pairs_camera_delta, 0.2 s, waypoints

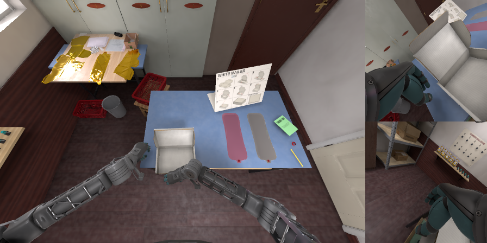R -44 353 743, 0 44 90, -96 25 -12, 66, tips 16 6 124, 21 87 125, 4 88 125, -13 88 122. L -203 178 683, 0 39 92, -26 89 -37, 16, tips 15 -31 124, 21 -62 126, 4 -62 125, -13 -63 121. Base. Head 0 64. Camera 1638, 0 -44 -90

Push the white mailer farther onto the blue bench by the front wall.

R: position x=-2 y=-17 z=+13 rotation rx=+0.0 ry=-0.1 rz=+0.6 grip=-1 thumb thumb_x=+0 thumb_y=+0 thumb_z=+0 index index_x=+0 index_y=+1 index_z=+0 middle middle_x=+0 middle_y=+0 middle_z=+0 ring ring_x=+0 ring_y=+0 ring_z=+0 | L: position x=+0 y=+0 z=+0 grip=+1 thumb thumb_x=+0 thumb_y=+0 thumb_z=+0 index index_x=+0 index_y=+0 index_z=+0 middle middle_x=+0 middle_y=+0 middle_z=+0 ring ring_x=+0 ring_y=-1 ring_z=+0 | base forward=+0 left=+0 turn_left=+0.0
